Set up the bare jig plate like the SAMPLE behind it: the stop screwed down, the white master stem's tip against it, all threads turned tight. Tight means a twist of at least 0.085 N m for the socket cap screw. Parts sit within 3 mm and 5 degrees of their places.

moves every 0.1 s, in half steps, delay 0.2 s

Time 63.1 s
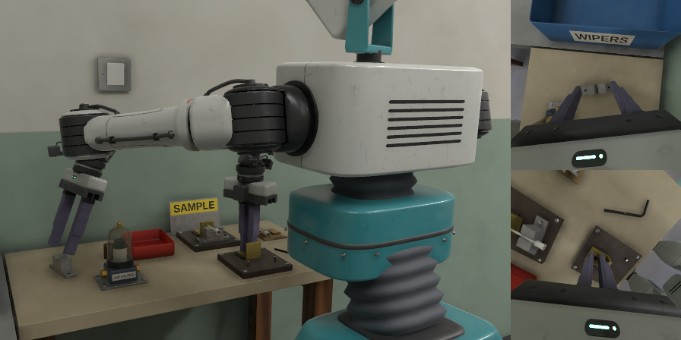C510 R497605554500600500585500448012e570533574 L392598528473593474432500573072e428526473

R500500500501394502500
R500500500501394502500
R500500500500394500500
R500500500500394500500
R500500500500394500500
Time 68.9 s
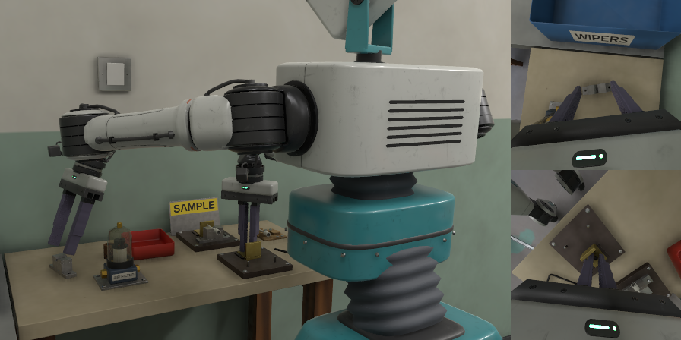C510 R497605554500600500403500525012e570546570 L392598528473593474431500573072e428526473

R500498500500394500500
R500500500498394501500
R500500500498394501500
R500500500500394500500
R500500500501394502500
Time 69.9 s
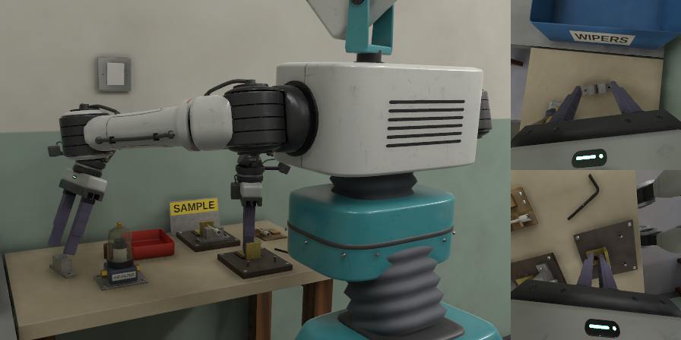C510 R497605554500600500521500402012e570536574 L392598528473593474432500573072e428526473

R501500502500394500500
R500500500500394500500
R499500498500394500500
R500500500500394500500
R500500500500394500500
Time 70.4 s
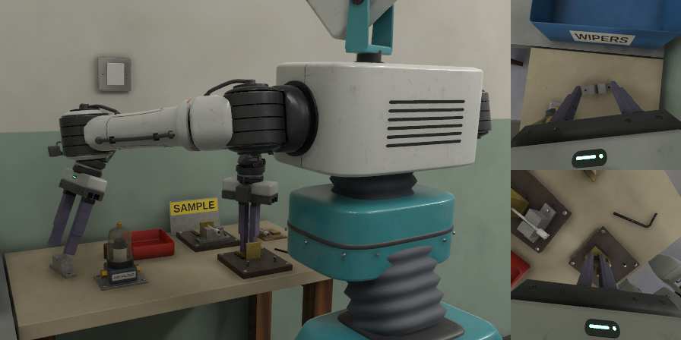C510 R497605554500600500594500466012e569532574 L392598528473593474432500573072e428526473

R500500500500394500500
R500500500500394500500
R500500500500394500500
R500500500500394500500
R500498500500398500488
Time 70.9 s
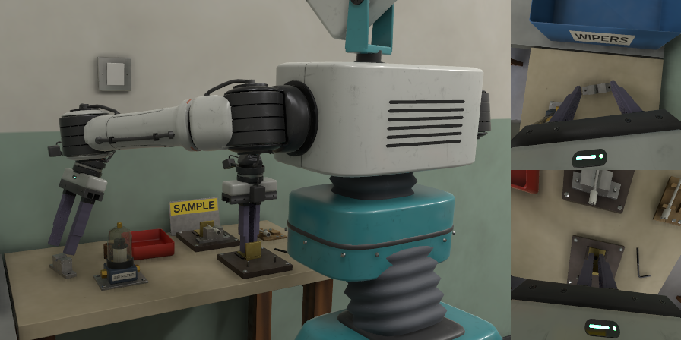C510 R497605554500600500578500562012e569529575 L392598528473593474432500573072e428526473

R500500500500416500500
R500500500500440500500
R500500500500468500500
hold
hold
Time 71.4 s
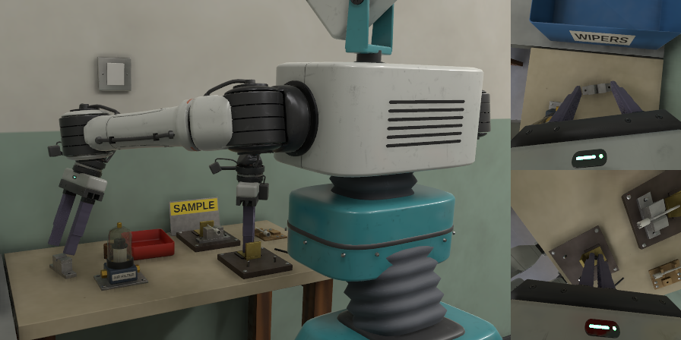C510 R497605554500600500506500600008e569527575 L392598528473593474432500573072e428526473

hold
hold
R500500500500522500500
R500500500500548500500
R500500500500576500500
R500500500500596500500
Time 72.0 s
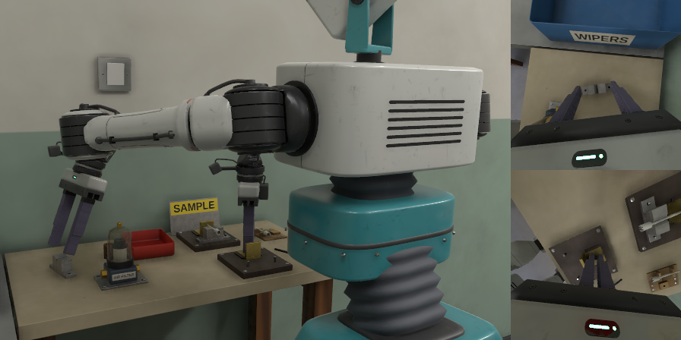C510 R497605554500600500509500600007e568527575 L392598528473593474432500573072e428526473

R500500500500604500500e504516499
R500500500500606500500
R500500500500606500500
R500500500500606500500
R500500500498606501500
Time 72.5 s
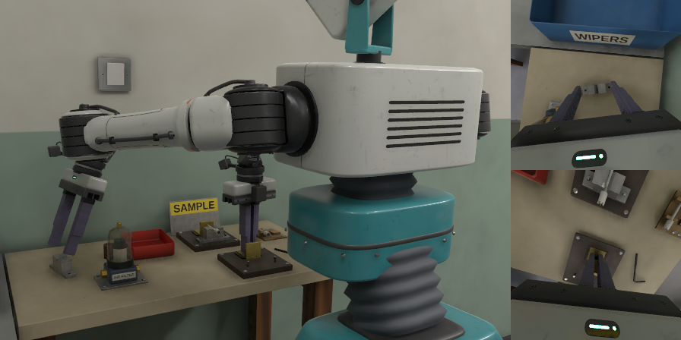C510 R497605554500600500582500557007e569530575 L392598528473593474432500573072e428526473

R500500500498606501500
R500500500500606500500
R500500500500606500500
R500500500500606500500
R500500500500606500500
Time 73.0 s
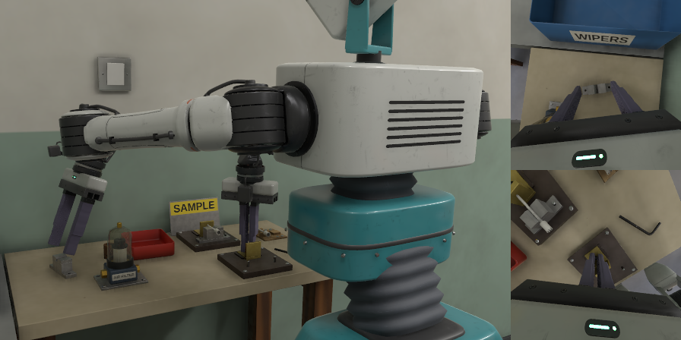C510 R497605554500600500592500460007e569532574 L392598528473593474432500573072e428526473

R500500500500606500500
R500500500500606500500
R502500499500606500500
R502500499498606501500e502524493
R502500499498606501500
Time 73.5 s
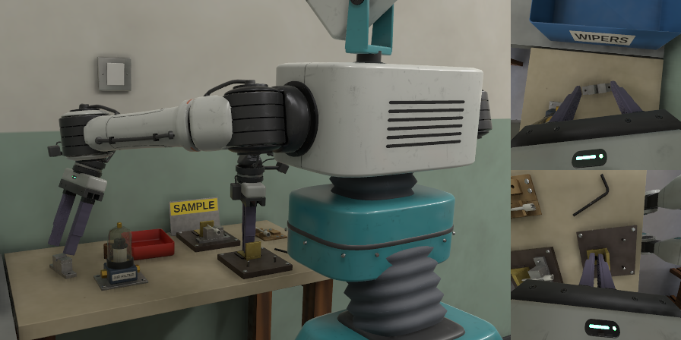C510 R497605554500600500514500401007e570536574 L392598528473593474431500573072e428526473

R502500499499606498500
R502500499499606498500
R502500499499606498500
R502500499500606500500
R502500499500606500500
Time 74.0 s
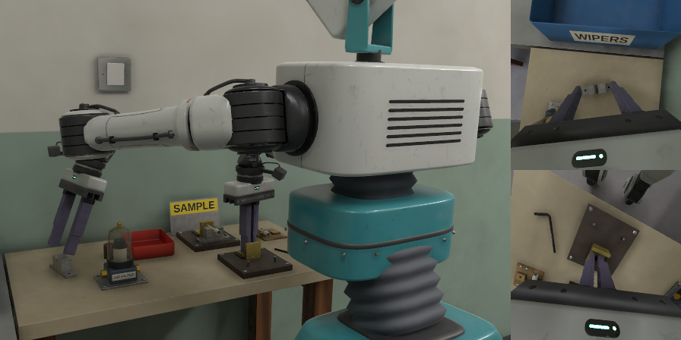C510 R497605554500600500423500436007e570541572 L392598528473593474432500573072e428526473

R500500497499606498500
R500500497499606498500
R500500497500606500500
R500500497498602501510
R500500497498582501505
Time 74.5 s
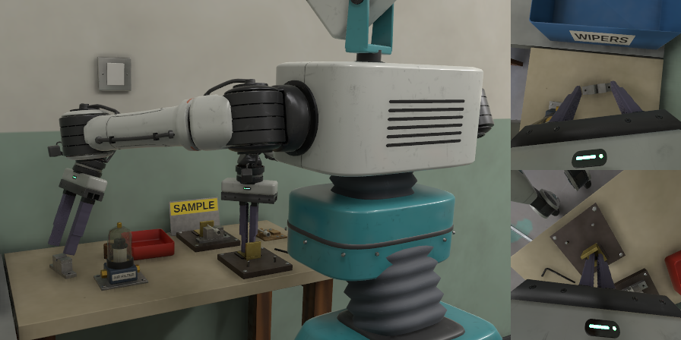C510 R497605554500600500405500531007e570546570 L392598528473593474432500573072e428526473

R499500498500560500500
R500500500500532500500
hold
hold
R500500500500500500500
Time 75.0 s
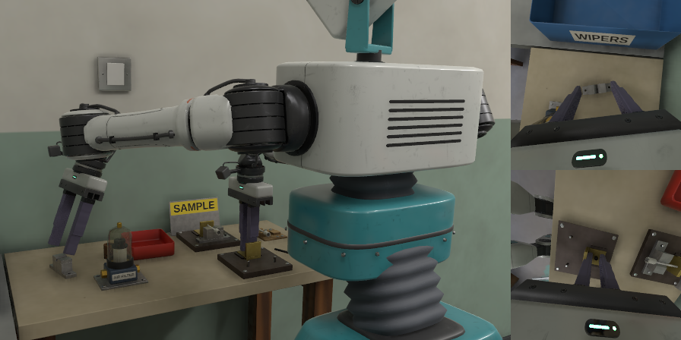C510 R497605554499600500445500584017e570551567 L392598528473593474432500573072e428526473

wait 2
R498500501500478500500
R498500501500450500500
R500500500500424500500
R500500500500406500500
R500500500500396500500
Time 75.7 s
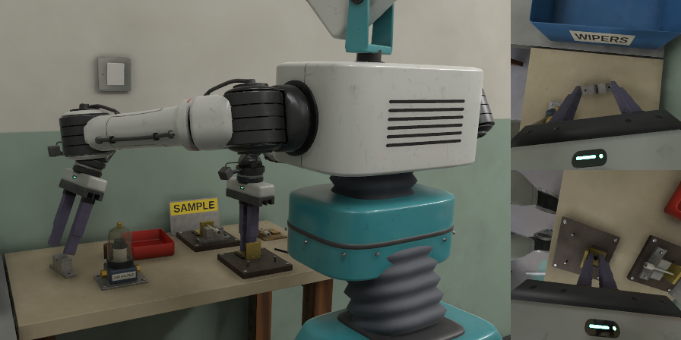C510 R497605554499600500431500573012e570549568 L392598528473593474432500573072e428526473

R501500502500394500500
R500500500500394500500
R500500500500394500500
R500498500501394502500
R500498500498394501500
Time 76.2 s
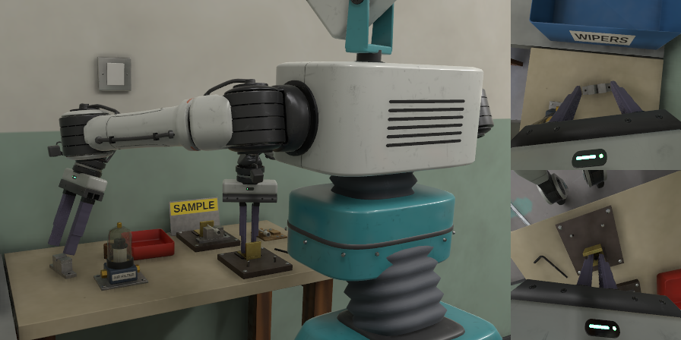C510 R497606554500600500401500485012e570543571 L392598528473593474432500573072e428526473

R500500500500394500500
R500500500500394500500
R500500500500394500500
R500500500500394500500
R500500500498394501500
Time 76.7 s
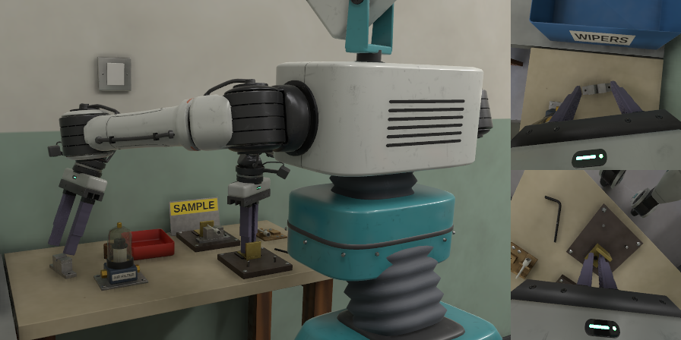C510 R497605554500600500461500408012e570538573 L392598528473593474432500573072e428526473

R500500500500394500500
R500500500500394500500
R500500500500394500500
R500500500500394500500
R500500500500394500500
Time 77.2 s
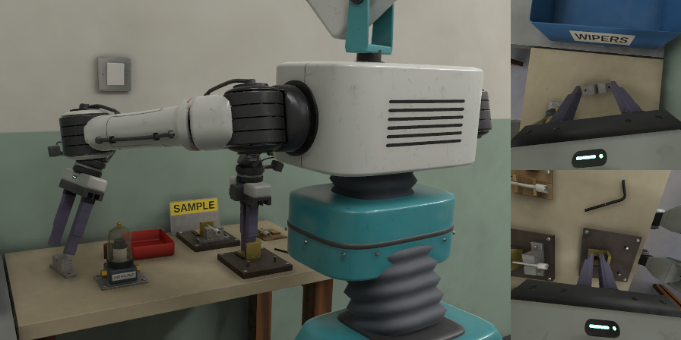C510 R497605554500600500558500418012e569534574 L392598528473593474432500573072e428526473

R500500500500394500500
R500500500500394500500
R500500500500394500500
R500498500500394500500
R500500500500394500500
